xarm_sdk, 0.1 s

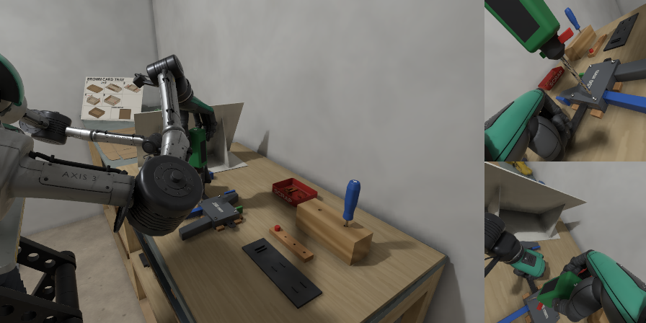R 479 75 248, 2 -3 -100, 84 54 0, 36, tips 16 20 124, 21 71 126, 5 71 125, -13 69 121, -27 66 109. L 516 133 42, 22 -17 -96, -76 59 -27, 0, tips 21 -44 80, 17 -48 125, 7 -43 74, -10 -40 66, -23 -38 59. Base. Camera 190 -630 508, 49 77 -40, 84 -53 0
right.set_servo_cartesian([479.3, 74.6, 248.4, 179.8, 2.0, 122.4])
right.set_gripper_position(317)
right.move_thumb(16.4, 20.3, 124.5)
right.move_index(21.3, 71.0, 125.6)
right.move_middle(4.7, 71.2, 125.5)
right.move_ring(-12.7, 69.5, 121.4)
right.move_little(-27.1, 66.5, 109.3)
left.set_servo_cartesian([516.0, 133.4, 41.8, -164.1, 0.2, -128.0])
left.set_gripper_position(0)
left.move_thumb(21.3, -43.8, 80.3)
left.move_index(17.1, -48.0, 124.6)
left.move_middle(6.5, -43.3, 74.5)
left.move_ring(-10.3, -40.2, 66.2)
left.move_little(-22.7, -38.4, 59.5)
base.move(0.0, 0.0, 0.0)

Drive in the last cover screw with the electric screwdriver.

right.set_servo_cartesian([481.3, 75.4, 242.3, 179.8, 2.4, 122.8])
right.set_gripper_position(182)
right.move_thumb(17.4, 56.3, 111.5)
right.move_index(20.9, 50.1, 119.5)
right.move_middle(3.8, 59.2, 120.5)
right.move_ring(-12.1, 64.2, 120.6)
right.move_little(-27.1, 66.4, 109.3)
left.set_servo_cartesian([515.9, 133.2, 33.9, -164.7, 0.1, -128.0])
left.move_thumb(21.2, -43.7, 80.9)
left.move_index(16.2, -51.7, 125.4)
left.move_middle(6.6, -43.3, 74.4)
left.move_ring(-10.4, -40.2, 65.9)
left.move_little(-22.7, -38.4, 59.4)
base.move(-0.1, 0.1, 0.0)
